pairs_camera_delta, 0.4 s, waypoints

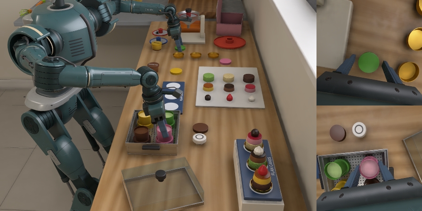R 22 81 1369, 28 82 49, 3 50 -86, 51. L 120 -320 2159, 27 84 47, -11 51 -85, 78. Base. Camera 838, -4 -86 -51

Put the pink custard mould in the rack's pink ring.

R: position x=+0 y=+6 z=+4 grip=-5 | L: position x=+0 y=+0 z=+0 rotation rx=+0.0 ry=+0.0 rz=-0.1 | base forward=+0 left=+0 turn_left=+0.0
